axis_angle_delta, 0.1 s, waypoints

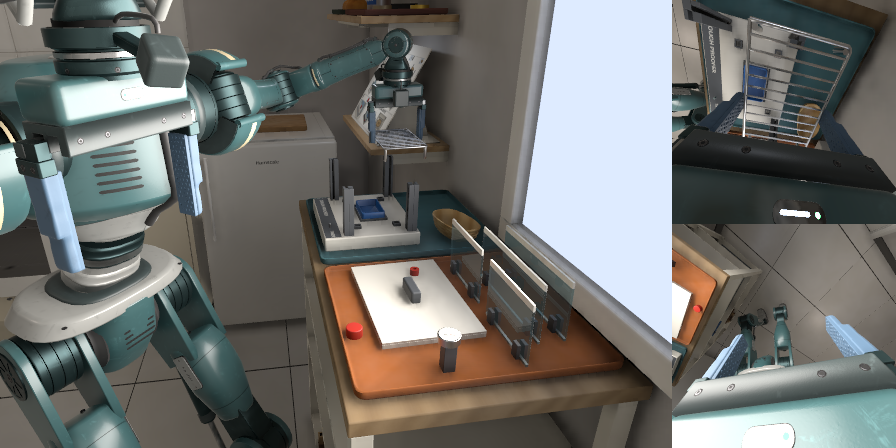R 356 -217 341, 0 0 -100, 0 -100 0, 110. L 229 625 218, 0 2 -100, 79 61 2, 103. Base. Camera 683 -456 501, -46 79 -40, 87 49 -2

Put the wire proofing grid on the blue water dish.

right position: 0.0 0.0 0.1; rotation: 0.23 -0.94 0.24 0.1
left position: -2.2 -4.1 -1.6; rotation: -0.99 -0.01 -0.16 1.2; gripper: 9.8
base: 0.0 -0.1 0.0
